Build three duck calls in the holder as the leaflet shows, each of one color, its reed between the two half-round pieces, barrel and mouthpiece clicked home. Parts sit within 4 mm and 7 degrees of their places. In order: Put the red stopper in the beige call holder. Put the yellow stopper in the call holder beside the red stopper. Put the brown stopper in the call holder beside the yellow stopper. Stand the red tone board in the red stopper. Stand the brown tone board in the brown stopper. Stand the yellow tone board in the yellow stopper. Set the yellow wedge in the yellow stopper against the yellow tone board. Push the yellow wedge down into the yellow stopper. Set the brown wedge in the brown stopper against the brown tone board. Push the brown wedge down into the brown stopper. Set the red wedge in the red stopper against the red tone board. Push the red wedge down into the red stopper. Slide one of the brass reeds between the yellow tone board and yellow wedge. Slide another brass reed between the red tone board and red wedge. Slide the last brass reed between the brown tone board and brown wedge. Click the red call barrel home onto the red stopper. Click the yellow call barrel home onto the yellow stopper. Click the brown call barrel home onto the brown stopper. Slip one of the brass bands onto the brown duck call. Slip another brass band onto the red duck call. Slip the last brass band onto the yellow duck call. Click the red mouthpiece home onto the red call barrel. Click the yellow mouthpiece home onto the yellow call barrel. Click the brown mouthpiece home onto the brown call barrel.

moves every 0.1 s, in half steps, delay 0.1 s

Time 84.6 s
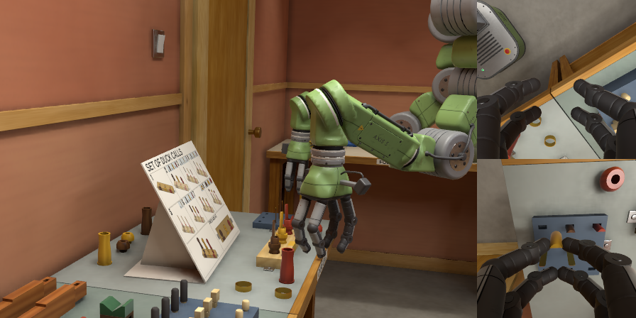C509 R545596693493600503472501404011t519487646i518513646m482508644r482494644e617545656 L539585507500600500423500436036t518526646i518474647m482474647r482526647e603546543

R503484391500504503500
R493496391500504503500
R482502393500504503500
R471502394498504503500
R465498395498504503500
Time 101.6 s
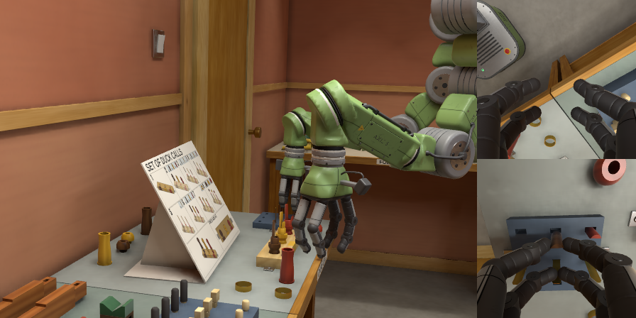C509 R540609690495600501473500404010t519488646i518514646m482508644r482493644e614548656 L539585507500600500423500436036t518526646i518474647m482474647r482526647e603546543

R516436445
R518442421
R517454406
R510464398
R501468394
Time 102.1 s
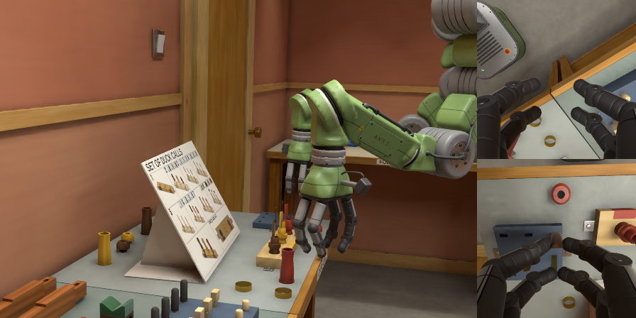C509 R544594672494600502473500404010t519488646i518514646m482508644r482493644e620547651 L540585507500600500423500436036t518526646i518474647m482474647r482526647e603546543

R487468396
R476468398499500502500
R466468401
R460472402500500503500
R456480401
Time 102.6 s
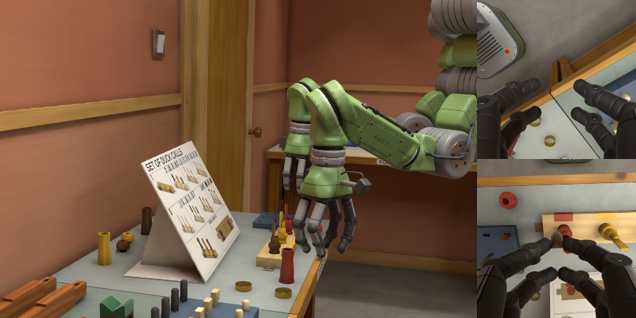C509 R538586645494600502473501404010t519488646i518514646m482508644r482493644e617545645 L539585507500600500423500436036t518526646i518474647m482474647r482526647e603546543

R458490402499500504500
R460502402499500504500
R464512400501500506500
R471526404501500506500
R477536413
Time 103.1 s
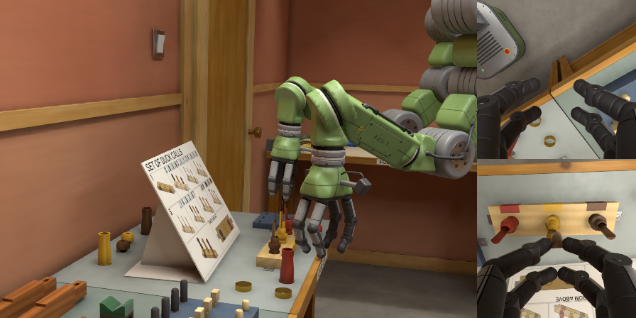C509 R527586618490599505473502404010t519488646i518514646m482508644r482493644e606543636 L539585507500600500423500436036t518526646i518474647m482474647r482526647e603546543

R485540439498500503500
R492536467
R498524489
R501508498
hold
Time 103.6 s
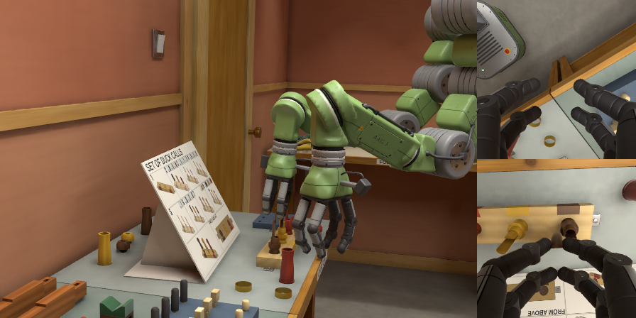C509 R524594607489599504473501404010t519488646i518514646m482508644r482493644e602543631 L539585507500600500423500436036t518526646i518474647m482474647r482526647e603546543

hold
R498502493497496500500
R492506487496494499500
R491508481
R491510481498498499500
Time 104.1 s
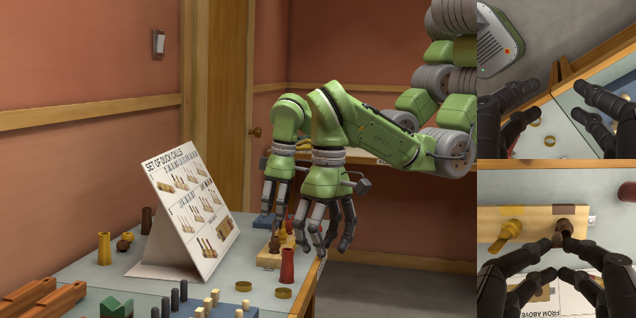C509 R523595605489599502475499403010t519488646i518514646m482508644r482493644e601543630 L539585507500600500423500436036t518526646i518474647m482474647r482526647e603546543

R492510487
R492510497500498497500
R496506502
hold
hold
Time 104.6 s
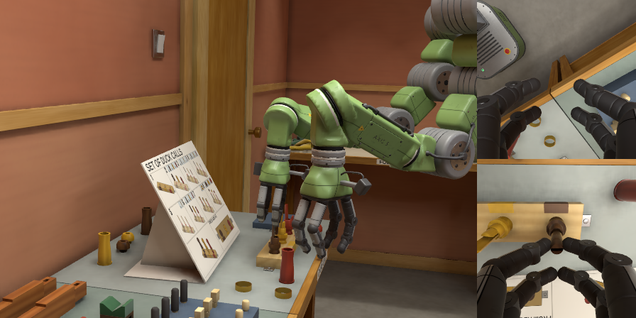C509 R520598602491600502476499403010t519488646i518514646m482508644r482493644e598541629 L539585507500600500423500436036t518526646i518474647m482474647r482526647e603546543

hold
hold
R502502501498502499500
R502506501498502496500
R502510501
R502512501
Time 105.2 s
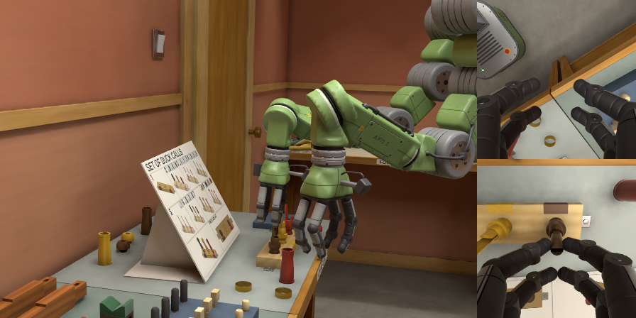C509 R520598602493600501476499403010t519488646i518514646m482508644r482493644e597541629 L539585507500600500423500436036t518526646i518474647m482474647r482526647e603546543

R500508503500500497500
R499502502499500494500
hold
hold
hold
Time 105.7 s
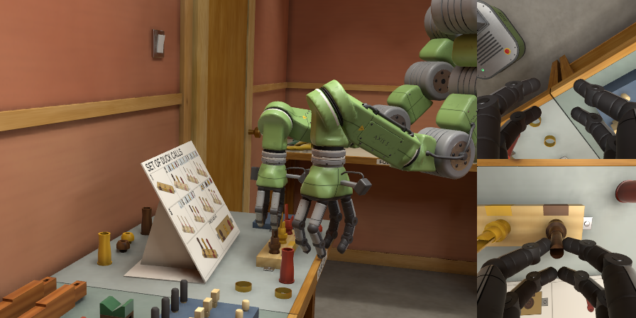C509 R520600602496600501476499403010t519488646i518514646m482508644r482493644e595540628 L539585507500600500423500436036t518526646i518474647m482474647r482526647e603546543

hold
Rt500503499i500496499
Rt500499500i500499500
Ri500501500m500501500r500499500
Rt500498500i500502500m500502500r500498500
Rt500498500i500502500m500503500r500497500
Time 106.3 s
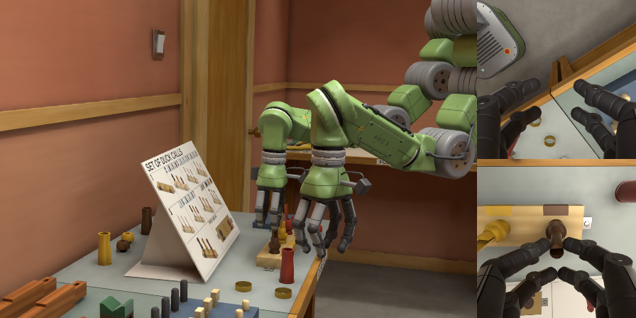C509 R520600602496600500476499403013t519486647i518515647m482509644r482493644e595540628 L539585507500600500423500436036t518526646i518474647m482474647r482526647e603546543

Rt500498500i500502500r500497500
Rt500498500m500503501r500496501
Rt500498500m500504502r500494502
R503492502500498500500m500505502r500494502
R502480501500496500500m500504502r500495502
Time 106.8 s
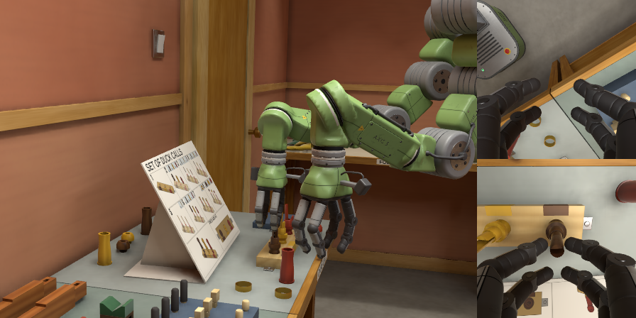C509 R520600602496600501476499403018t519483647i518517647m482513645r482487645e595540628 L539585507500600500423500436036t518526646i518474647m482474647r482526647e603546543

R498474499499486502500m500503501
R492472497500474503500m500502501r500498501
R491480499500464503500
R495486496499460502500
R501492496500454500500
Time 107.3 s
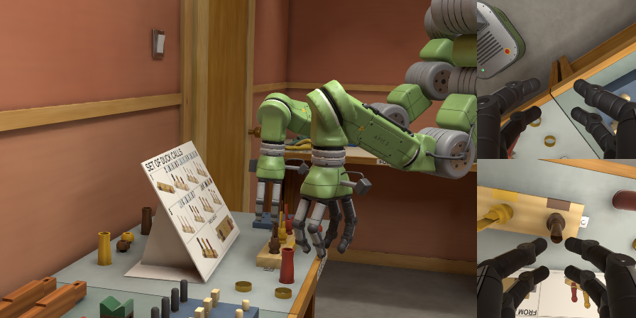C509 R518595602494600499496499400019t519483647i518517647m482517646r482483647e594538628 L539585507500600500423500436036t518526646i518474647m482474647r482526647e603546543

R504494495498446499500
R505496494497442498500
R505496494497440498500
R505496494497440498500
R505496494497440498500
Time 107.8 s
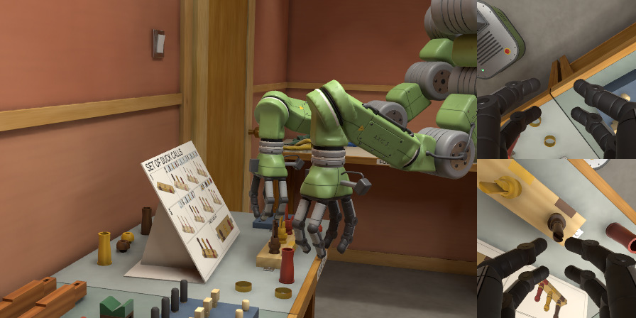C509 R518594599498600495545497411019t519483647i518517647m482517647r482483647e593537628 L539585507500600500423500436036t518526646i518474647m482474647r482526647e603546543

R506498495496440499500
R505498496496440499500
R507500498496440499500
R504498498496440499500
R506500499496446499500
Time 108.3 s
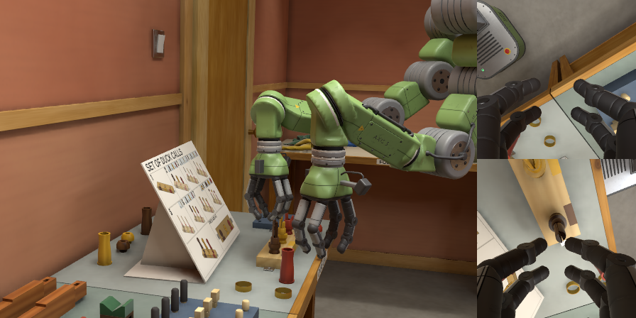C509 R519594598503600492585493448019t519483647i518517647m482517647r482483647e591535628 L539585507500600500423500436036t518526646i518474647m482474647r482526647e603546543

R503500500496456499500
R503500500498470499500
hold
hold
hold
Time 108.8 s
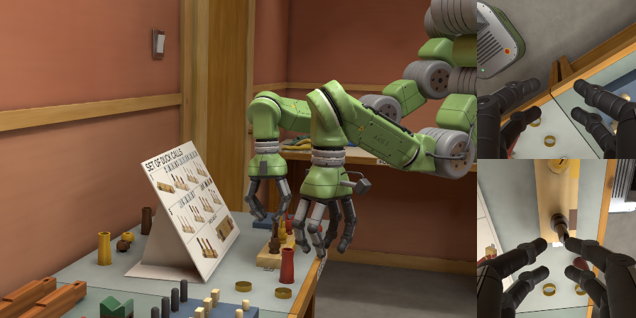C509 R520594597506599491596492473019t519483647i518517647m482517647r482483647e589533628 L539585507500600500423500436036t518526646i518474647m482474647r482526647e603546543

R503498502
hold
R505498504
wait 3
R502502501
R502508501
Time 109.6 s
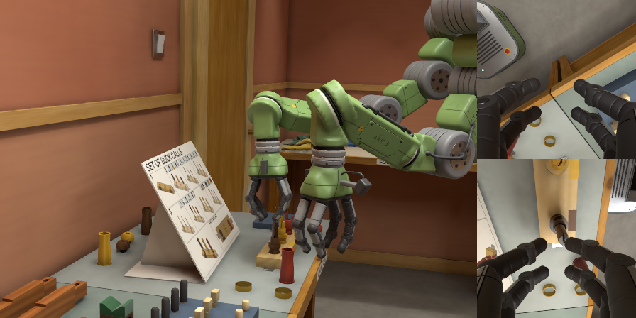C509 R520594598506599491596492473019t519483647i518517647m482517647r482483647e589533628 L539585507500600500423500436036t518526646i518474647m482474647r482526647e603546543

R500510500
R499508502
R500506503
R502508504
R503510502
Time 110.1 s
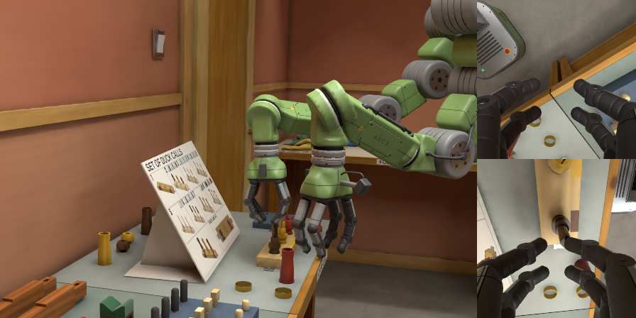C509 R519596598506599491596492473018t519483647i518516646m482517647r482483647e589533628 L539585507500600500423500436036t518526646i518474647m482474647r482526647e603546543

R505512504i500502501
R505514504
R503516502i500503502
hold
Ri500504503
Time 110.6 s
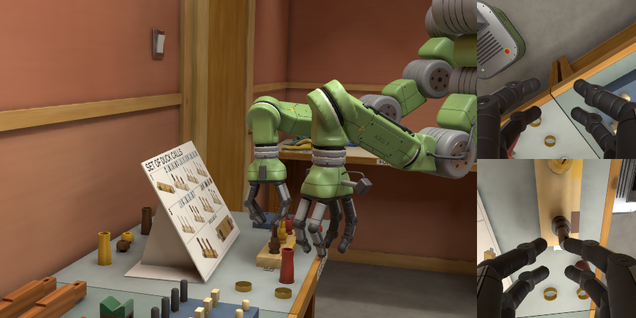C509 R519597598506599491596492473017t519483647i518516645m482517647r482483647e588533628 L540585507500600500423500436036t518526646i518474647m482474647r482526647e603546543

hold
Ri500504504
hold
Ri500505504
R506506502i500505504
R503498502
R503496502i500505503
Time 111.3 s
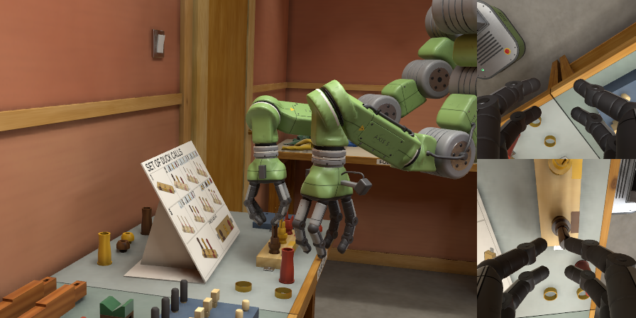C509 R519596598507599492596491473019t519483647i518517647m482517647r482483647e588533628 L540585507500600500423500436036t518526646i518474647m482474647r482526647e603546543

R504494501
R508490499
R507488498i500499499
R506492499i500497498
Ri500497498
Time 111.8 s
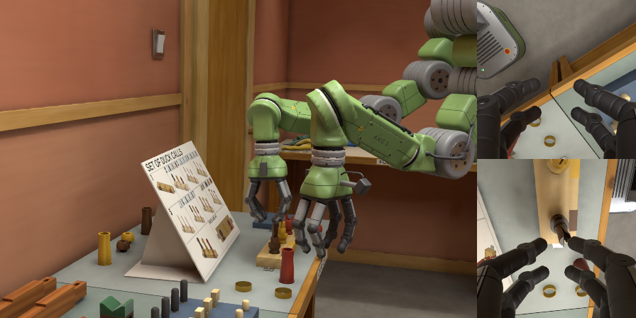C509 R520595598506599491596492473022t519483647i518520649m482517647r482483647e589533628 L539585507500600500423500436036t518526646i518474647m482474647r482526647e603546543

R502498501
Ri500499499
hold
hold
R505502504
R505504504
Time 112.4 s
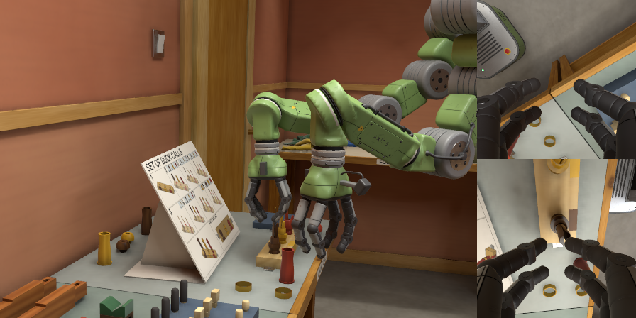C509 R520595597506599491596492473019t519483647i518517646m482517647r482483647e589533628 L539585507500600500423500436036t518526646i518474647m482474647r482526647e603546543

R502508504
R500508503
R500508503
R502506501
R503506502
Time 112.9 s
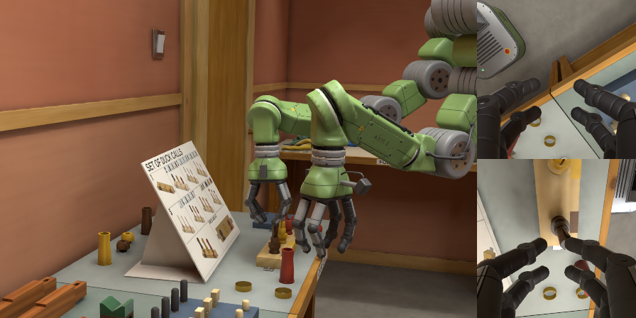C509 R520597598506599491596492473019t519483647i518517646m482517647r482483647e589534628 L539585507500600500423500436036t518526646i518474647m482474647r482526647e603546543

R503510502
R503514502i500501501
R503516502i500502502
Ri500503503
hold
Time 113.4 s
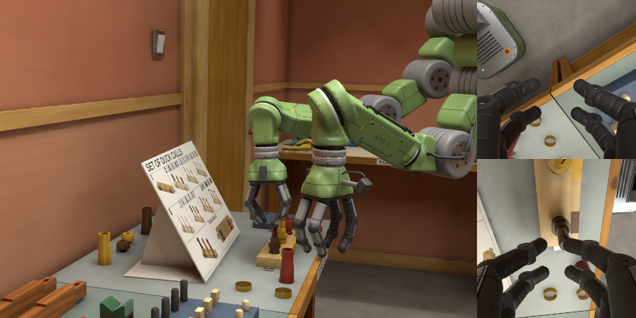C509 R519597598506599491596492473017t519483647i518515644m482517647r482483647e589533628 L540585507500600500423500436036t518526646i518474647m482474647r482526647e603546543

Ri500504504
Ri500505504
hold
R502504501i500505504
R497492500497498500500i500506505
R498490499
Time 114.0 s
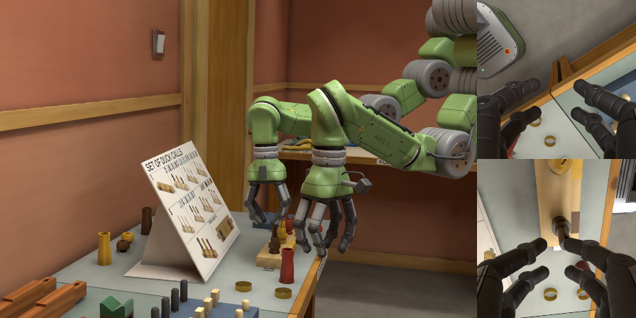C509 R519597598506599492596491473018t519483647i518517646m482517647r482483647e588533628 L540585507500600500423500436036t518526646i518474647m482474647r482526647e603546543

R503488500499500502500
R507486500499506502500i500498499
R507484500500514500500i500496497
R506490502502528501500
R506496502503538502500
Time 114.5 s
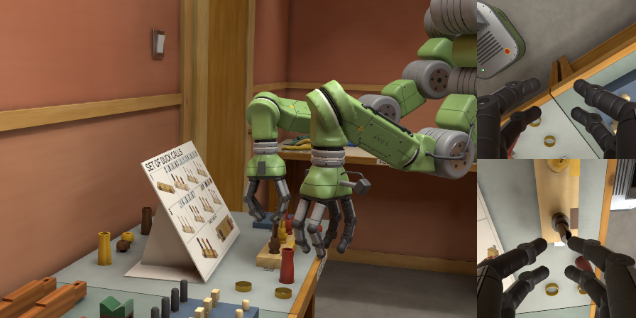C509 R519594597506599490595491469021t519483647i518519648m482517647r482483647e589533628 L539585507500600500423500436036t518526646i518474647m482474647r482526647e603546543

R503498502504544501500
R500496503504546501500
R500498503503546502500
R502500504503544502500
R502498507503544502500
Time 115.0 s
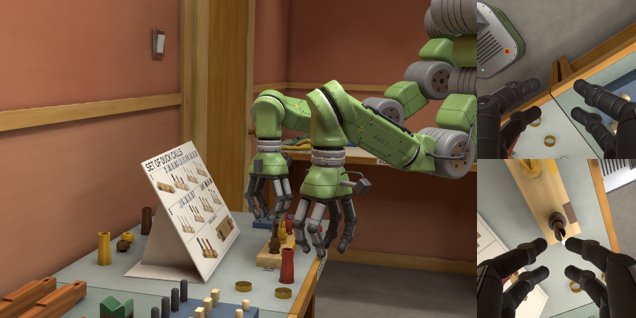C509 R519593598501600493576494435019t519483647i518518647m482517647r482483647e591535628 L539585507500600500423500436036t518526646i518474647m482474647r482526647e603546543

R500498507502544501500
R500498507502544501500
R498498506503544502500
R501500506503546502500
R502500507502546501500
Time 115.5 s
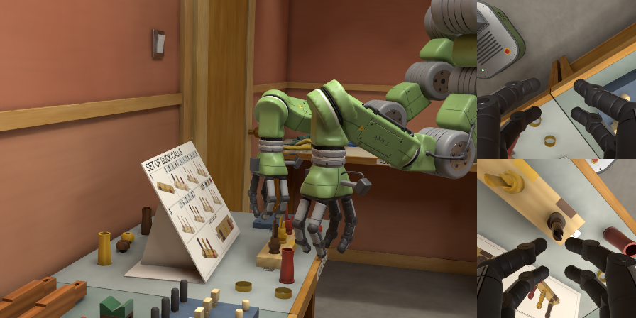C509 R518593599497600495545497410019t519483647i518518647m482517647r482483647e593537628 L539585507500600500423500436036t518526646i518474647m482474647r482526647e603546543

R504500508502544501500
R504500508502544501500
R505500506500544503500
R505500506502542501500
R505504506503538500500
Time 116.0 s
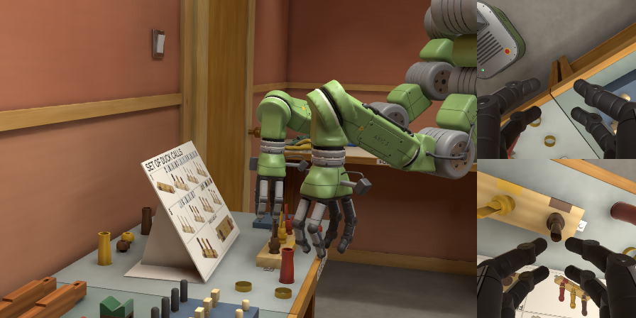C509 R518594601494600499505499400019t519483647i518518647m482517647r482483647e594538628 L539585507500600500423500436036t518526646i518474647m482474647r482526647e603546543

R505506504502532497500
R505512504502522497500
R503514502502512497500
R503510502501506498500
hold
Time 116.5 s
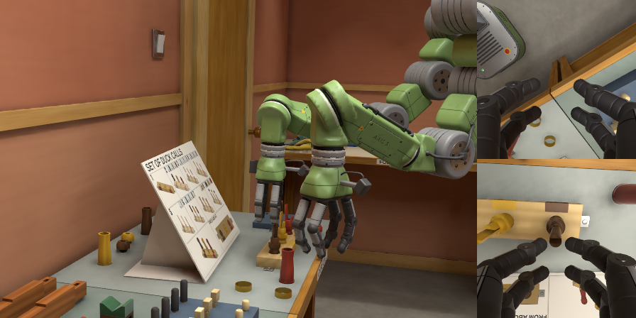C509 R519596602497600502480502402019t519483647i518518647m482517647r482483647e594538627 L539585507500600500423500436036t518526646i518474647m482474647r482526647e603546543

hold
R506508502498500506500
R509518501497500510500
R509520501499500509500
R504514501498500506500
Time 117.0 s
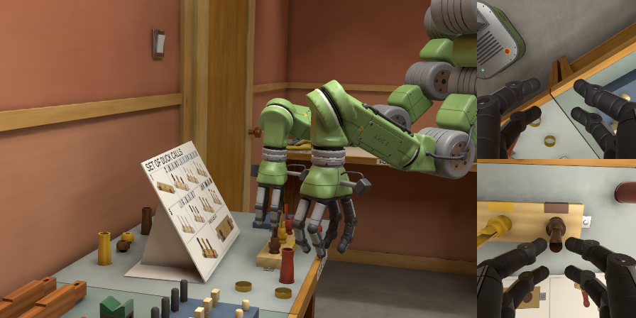C509 R520599602494600502479500402019t519483647i518518647m482517647r482483647e596540628 L539585507500600500423500436036t518526646i518474647m482474647r482526647e603546543

R503508502
hold
hold
hold
Rt500505500i500495500m500495500r500505500
hold
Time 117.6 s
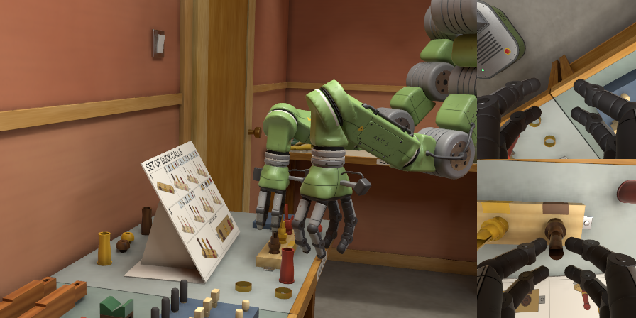C509 R520601602491600501479499402019t519483647i518518647m482517647r482483647e598542629 L539585507500600500423500436036t518526646i518474647m482474647r482526647e603546543

Rt500505500i500495500m500495500r500505500
Rt500502499i500497499m500497499r500503499
Rt500505497i500492496m500493497r500507497
Rt500508496i500488494m500491495r500510495
Ri500489495m500492496
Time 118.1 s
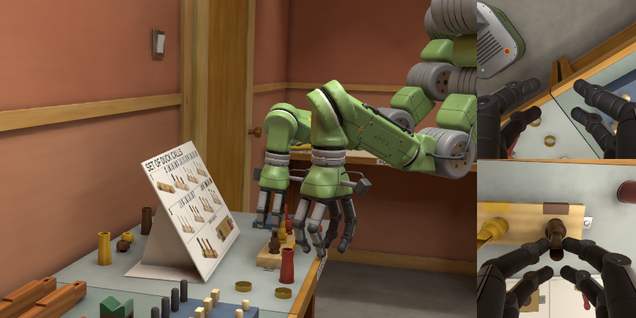C509 R520601602491600501479499402011t519486647i518514647m482511646r482489646e598542629 L539585507500600500423500436036t518526646i518474647m482474647r482526647e603546543

Rt500509497i500488496m500494498r500506498
R502498501500502497500m500494498
R502498501500508493500
R502498501503510490500i500488495r500506498
R499498502501508488500
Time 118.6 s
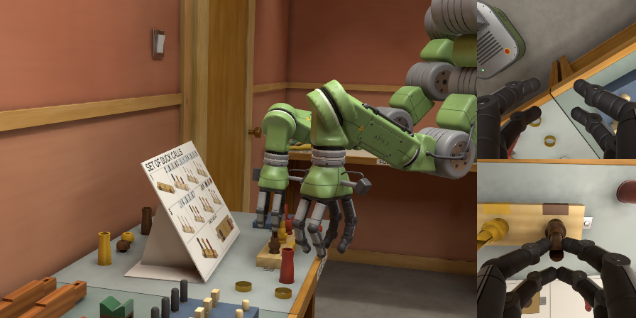C509 R520601602493600501476499403009t519487646i518513646m482506644r482494644e596541628 L540585507500600500423500436036t518526646i518474647m482474647r482526647e603546543

R499498502501506488500
R502498501500502490500
R502498501499500494500
hold
R503498502
